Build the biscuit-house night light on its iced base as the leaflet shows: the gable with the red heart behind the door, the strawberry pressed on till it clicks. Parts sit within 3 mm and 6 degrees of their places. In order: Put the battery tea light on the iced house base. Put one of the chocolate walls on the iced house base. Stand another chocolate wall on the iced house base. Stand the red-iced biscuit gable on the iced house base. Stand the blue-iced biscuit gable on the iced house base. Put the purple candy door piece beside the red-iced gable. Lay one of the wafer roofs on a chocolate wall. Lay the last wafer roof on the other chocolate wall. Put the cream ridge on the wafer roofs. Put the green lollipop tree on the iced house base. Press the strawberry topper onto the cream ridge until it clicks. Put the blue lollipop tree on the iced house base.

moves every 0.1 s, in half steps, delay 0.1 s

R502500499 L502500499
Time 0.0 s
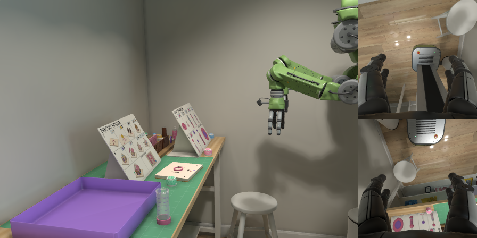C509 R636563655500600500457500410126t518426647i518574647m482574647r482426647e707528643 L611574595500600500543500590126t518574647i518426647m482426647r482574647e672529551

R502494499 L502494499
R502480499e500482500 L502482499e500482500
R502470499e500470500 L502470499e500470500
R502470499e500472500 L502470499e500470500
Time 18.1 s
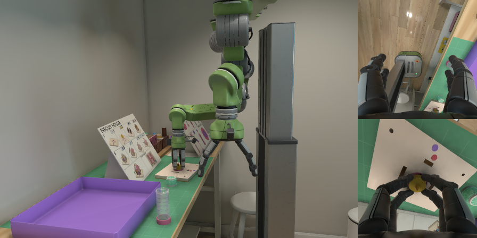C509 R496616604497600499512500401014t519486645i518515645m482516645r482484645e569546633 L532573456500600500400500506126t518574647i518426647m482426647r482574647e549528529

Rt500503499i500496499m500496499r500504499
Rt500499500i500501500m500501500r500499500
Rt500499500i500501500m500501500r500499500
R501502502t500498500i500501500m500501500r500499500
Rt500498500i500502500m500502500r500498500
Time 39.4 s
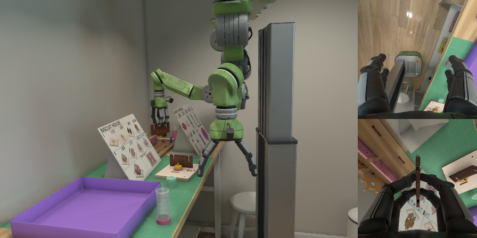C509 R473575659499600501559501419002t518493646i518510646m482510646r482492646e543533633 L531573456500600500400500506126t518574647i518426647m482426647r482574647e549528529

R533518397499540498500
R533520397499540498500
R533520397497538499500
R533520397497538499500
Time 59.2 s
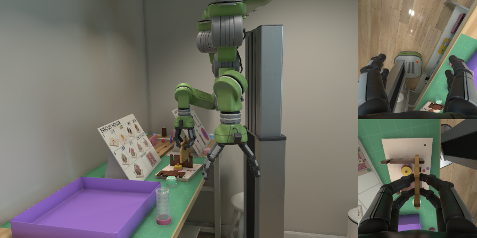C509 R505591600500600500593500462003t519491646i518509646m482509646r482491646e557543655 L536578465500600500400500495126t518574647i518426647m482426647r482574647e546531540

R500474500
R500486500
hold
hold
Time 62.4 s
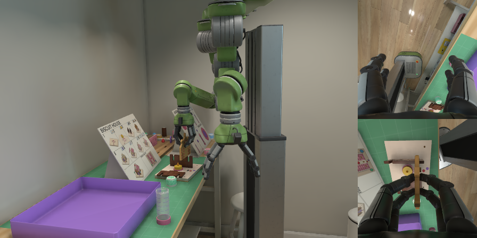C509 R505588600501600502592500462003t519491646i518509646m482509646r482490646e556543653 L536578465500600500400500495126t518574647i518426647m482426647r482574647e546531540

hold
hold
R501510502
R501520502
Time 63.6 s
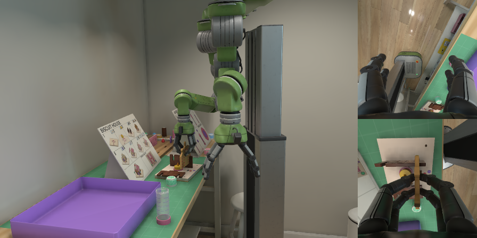C509 R505600600501600503592500462003t519491646i518509646m482509646r482490646e557545654 L536578465500600500400500495126t518574647i518426647m482426647r482574647e546531540

R501528502
R500522500
R501514502
hold
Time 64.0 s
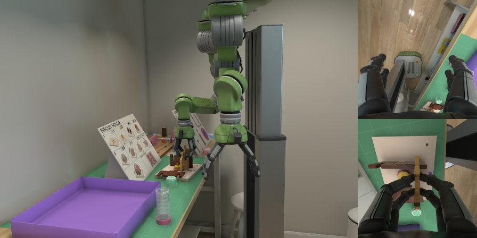C509 R505604601500600502592500462003t519491646i518509646m482509646r482491645e557546655 L536578466500600500400500495126t518574647i518426647m482426647r482574647e546531540

hold
hold
R500498500
R500484500
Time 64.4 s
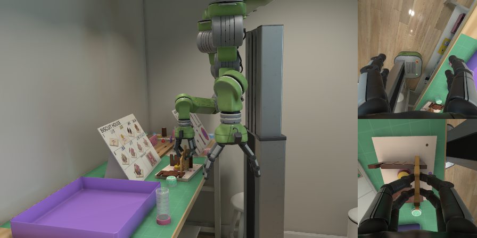C509 R505604601500600502592500462003t519491646i518509646m482508646r482490646e558546655 L536578466500600500400500495126t518574647i518426647m482426647r482574647e546531540

R499462498
R500442500
R501434502
R498434505501500497500
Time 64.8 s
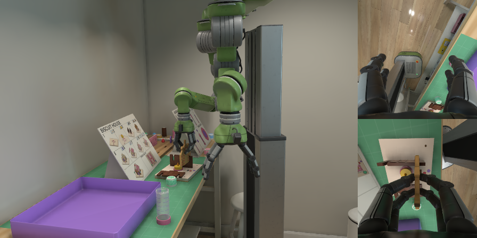C509 R505595600501600502593500462003t519491646i518509646m482509646r482490646e557545654 L536578465500600500400500495126t518574647i518426647m482426647r482574647e546531540

R484446519508498489500
R469458537515496480500
R450470557516496477500
R435480578515496480500
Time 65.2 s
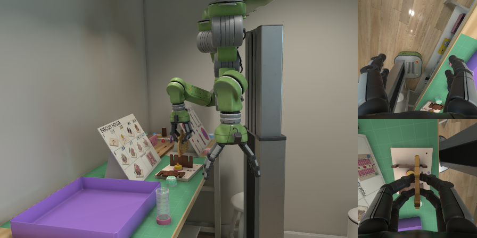C509 R500584606510599508593494464003t519491646i518509646m482509646r482490646e554540649 L536578465500600500400500495126t518574647i518426647m482426647r482574647e546531540

R431490588514496482500
R430494591513498485500
R431496593512498488500
R432496595511496490500
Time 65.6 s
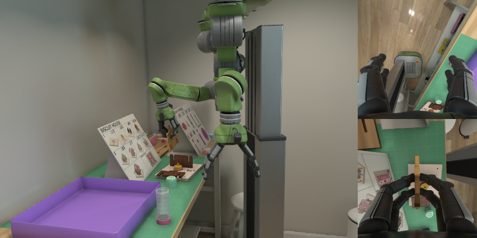C509 R486582624523596517592484464003t519491646i518509646m482509646r482490646e546530640 L536578465500600500400500495126t518574647i518426647m482426647r482574647e546531540

R435496596507496492500
R439494596506496495500
R444494600
R450492604502496499500
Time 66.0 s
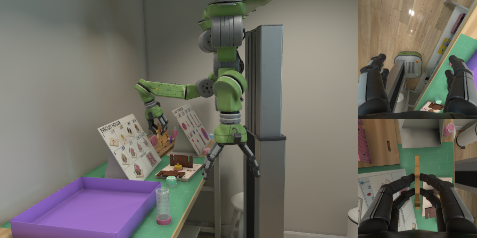C509 R473581645529593522592480466003t519491646i518509646m482509646r482490646e533526638 L536578465500600500400500495126t518574647i518426647m482426647r482574647e546531540

R458490607497496504500
R464488610493496508500
R466490609492498511500e471488527 Le500502500
R464492610491498513500e467488533
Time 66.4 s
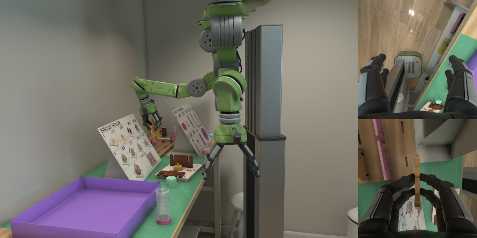C509 R464580667526595518593480468003t519491646i518509646m482509646r482490646e524525641 L535578465500600500400500495126t518574647i518426647m482426647r482574647e546531540

R461494608492496515500e463494538
R458498607492496515500 Le501494502
R455502606492498515500
R454508604492498515500
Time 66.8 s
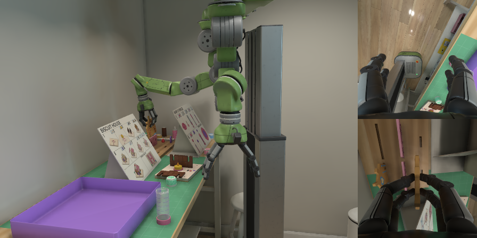C509 R455579689517598511595486471003t519491646i518509646m482509646r482490646e516523649 L536578465500600500400500495126t518574647i518426647m482426647r482574647e546531540

R456516603493496514500
R458526602495496513500
R462540596497496512500
R465552588498496514500
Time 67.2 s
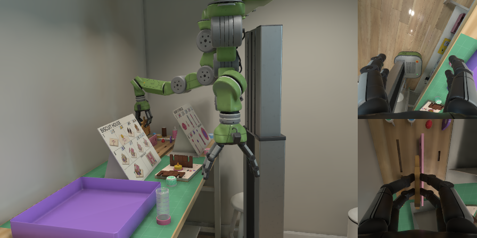C509 R445585711509599505596492474003t519491646i518509646m482509646r482490646e505522663 L535578466500600500400500495126t518574647i518426647m482426647r482574647e546530540

R464560573498498514500
R465560557498498514500
R473548535499500512500
R484532519500500509500
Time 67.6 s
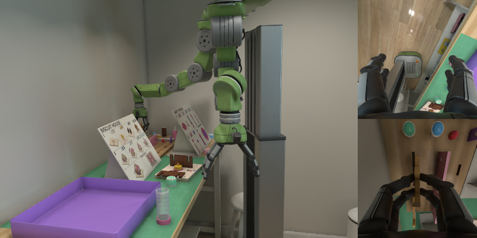C509 R438597725502600502597498475003t519491646i518509646m482509646r482490646e496520675 L535578466500600500400500495126t518574647i518426647m482426647r482574647e546530540

R494514505
hold
hold
R502496499
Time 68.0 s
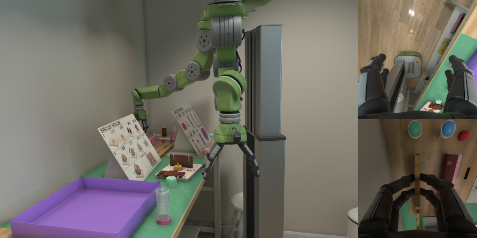C509 R436601726499600502597501475003t519491646i518509646m482509646r482490646e495520677 L535578466500600500400500495126t518574647i518426647m482426647r482574647e546530540

hold
Rt500512494i500482491m500479489r500520490
hold
hold
hold
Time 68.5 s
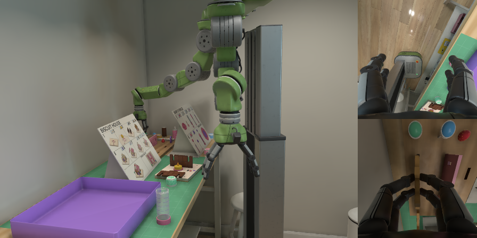C509 R436601726499600502597501475003t519491646i518509646m482509646r482490646e495520677 L535578466500600500400500495126t518574647i518426647m482426647r482574647e546530540

R503502496502500499500
R503510496501500497500
R501516497
R501516497501500497500
R501514497
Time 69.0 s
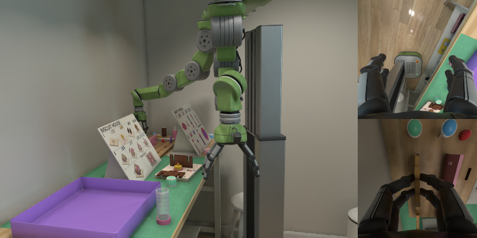C509 R436603726500600503597500476003t519491646i518509646m482509646r482490646e494520677 L536578466500600500400500495126t518574647i518426647m482426647r482574647e546530540

R502512499
R504512498
R505516497
hold
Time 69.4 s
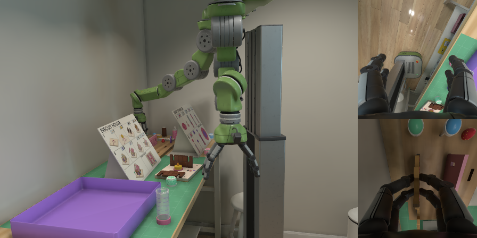C509 R435605726501600503597500476002t519491646i518509646m482508646r482490646e492520678 L536578465500600500400500495126t518574647i518426647m482426647r482574647e546530540

hold
R506508499
R505500497
R504494498
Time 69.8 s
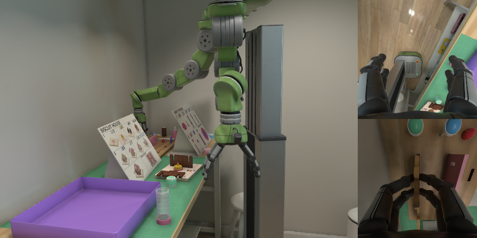C509 R436605726501600503597500476002t519491646i518509646m482508646r482490646e492520678 L536578465500600500400500495126t518574647i518426647m482426647r482574647e546530540

R504486498
hold
hold
hold
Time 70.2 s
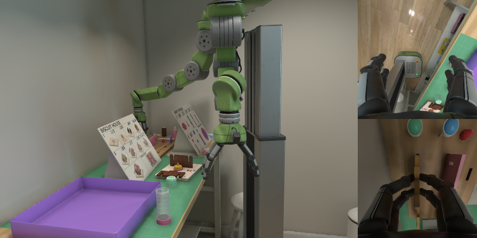C509 R436603726501600503597499476003t519491646i518509646m482508646r482490646e493520677 L535578466500600500400500495126t518574647i518426647m482426647r482574647e546530540

R502496499
hold
R502498504496500502500
R504500505493500503500
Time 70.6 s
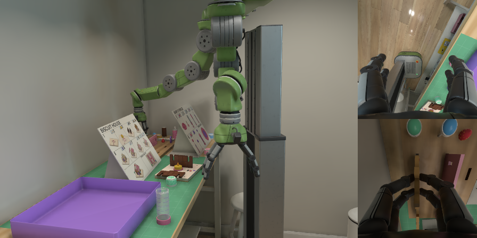C509 R436603726501600503597499476003t519491646i518509646m482508646r482490646e493520677 L536578466500600500400500495126t518574647i518426647m482426647r482574647e546530540

R504502503493502503500
R503504501
R502506499500500500500
R501508497
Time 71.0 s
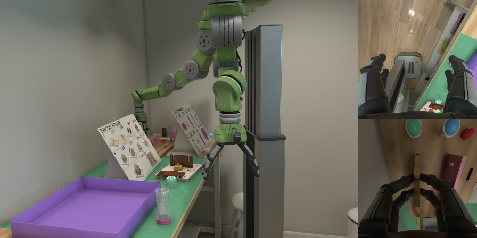C509 R436604727500600499597500475003t519491646i518509646m482508646r482490646e493519680 L536578466500600500400500495126t518574647i518426647m482426647r482574647e546530540

R500508496504500498500
R501506493506500499500t500512495i500483492
R502506495
R503504496504500500500
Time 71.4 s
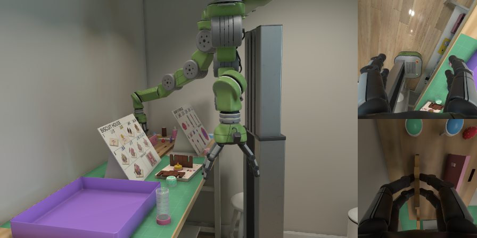C509 R436606726501600501597500475003t519491646i518509646m482508646r482490646e493520679 L535578466500600500400500495126t518574647i518426647m482426647r482574647e546530540

R502500499502500499500
hold
hold
hold
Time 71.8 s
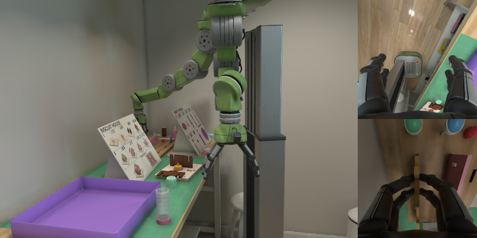C509 R436607726501600502597500475003t519491646i518509646m482508646r482490646e492520678 L536578466500600500400500495126t518574647i518426647m482426647r482574647e546530540

hold
hold
R503496496
hold
hold
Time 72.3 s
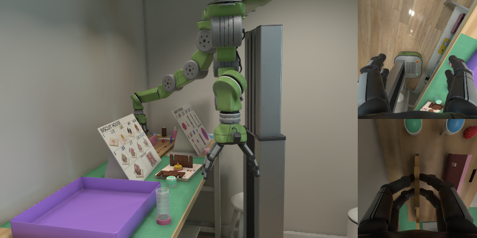C509 R436607726501600502597499475003t519491646i518509646m482508646r482490646e493520678 L535578466500600500400500495126t518574647i518426647m482426647r482574647e546530540

hold
Rt500506497i500491496m500489495r500511495
Rt500499500i500499500m500499500r500501500
Ri500501500m500501500r500499500
Rt500499500i500501500m500501500r500499500
Rt500499499i500502499m500502499r500498499
Rt500498500i500502500r500498500
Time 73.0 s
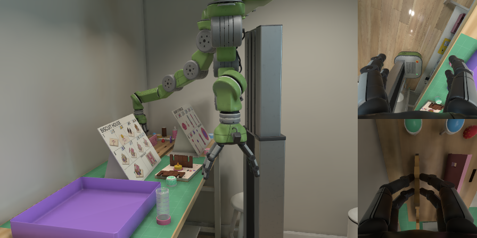C509 R436607726501600502597499475007t519489646i518511647m482511647r482488646e493520678 L535578466500600500400500495126t518574647i518426647m482426647r482574647e546530540

Rt500492500i500508500m500509500r500492500
Rt500486501i500514501m500514501r500486501
Rt500483500i500518500m500518500r500482500
Rt500482500i500519500m500519500r500481500
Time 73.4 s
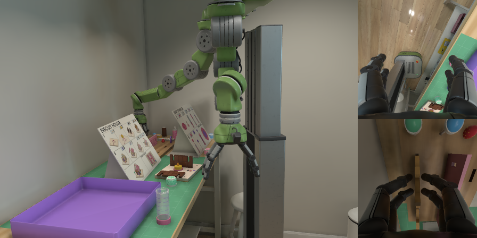C509 R436607726501600502597500475022t519481647i518518647m482518646r482481646e493520678 L535578466500600500400500495126t518574647i518426647m482426647r482574647e546530540

Rt500482500i500519500m500519500r500481500
Rt500483500i500518500m500519500r500482500
Rr500488500
hold
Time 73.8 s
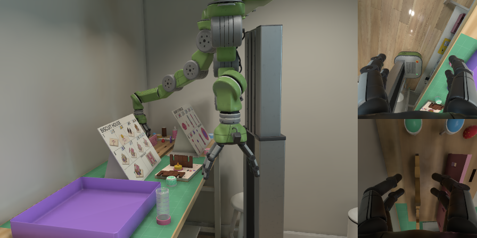C509 R436607726501600502597499475067t519458647i518541647m482541647r482458647e493520678 L535578466500600500400500495126t518574647i518426647m482426647r482574647e546530540

hold
hold
R502490499
R502480499
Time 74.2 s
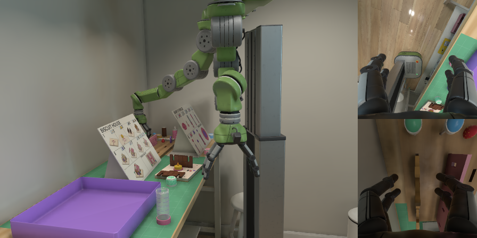C509 R436607726501600502597499475079t519452647i518547647m482548646r482452647e493520678 L535578466500600500400500495126t518574647i518426647m482426647r482574647e546530540

R504460498
R503440496
R505426496504500498500
R506426490507502497500
